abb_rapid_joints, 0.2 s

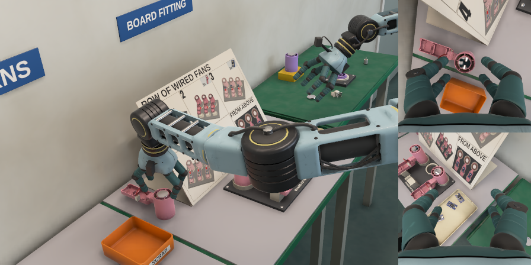R joints 109 95 -121 132 -97 37 -93, 452 -247 167, 54 45 -71, 65 -76 1, 92, tips 19 -54 131, 19 54 131, -19 55 132, -19 -54 132. L joints 78 38 -82 56 -90 73 -151, 635 268 98, 17 -21 -96, -97 -22 -12, 57, tips 19 37 131, 19 -36 131, -19 -37 131, -19 37 131. Torso joints 694. Base. Camera 62 960 752, 47 -72 -50, -86 -51 -8
T_ROB_R: MoveAbsJ [109.2,94.8,-121.2,132.0,-97.5,37.0,-93.4], vmax, fine, tool0;
T_ROB_R: g_MoveTo 91.8;
T_ROB_R: Set_thumb [18.8,-53.9,131.3];
T_ROB_R: Set_index [18.6,54.1,131.5];
T_ROB_R: Set_middle [-18.6,55.0,131.8];
T_ROB_R: Set_ring [-18.6,-54.2,131.6];
T_ROB_L: MoveAbsJ [78.2,37.8,-81.9,56.5,-89.5,72.6,-151.3], vmax, fine, tool0;
T_ROB_L: g_MoveTo 56.6;
T_ROB_L: Set_thumb [19.1,36.5,130.9];
T_ROB_L: Set_index [18.6,-36.2,130.9];
T_ROB_L: Set_middle [-18.6,-36.5,130.8];
T_ROB_L: Set_ring [-18.6,36.6,130.9];
Set_torso [694.3];
Set_base [0.0,0.0,0.0];

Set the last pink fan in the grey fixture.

T_ROB_R: g_MoveTo 72.0;
T_ROB_R: Set_thumb [18.8,-42.9,128.4];
T_ROB_R: Set_index [18.6,43.1,129.5];
T_ROB_R: Set_middle [-18.6,45.0,130.8];
T_ROB_R: Set_ring [-18.6,-44.2,130.6];
T_ROB_L: MoveAbsJ [75.5,35.0,-82.2,52.1,-89.8,69.4,-153.3], vmax, fine, tool0;
T_ROB_L: g_MoveTo 57.3;
T_ROB_L: Set_thumb [19.1,37.0,130.9];
T_ROB_L: Set_index [18.6,-36.8,131.0];
T_ROB_L: Set_middle [-18.6,-37.0,130.8];
T_ROB_L: Set_ring [-18.6,36.3,130.9];
Set_base [-0.1,0.0,0.0];
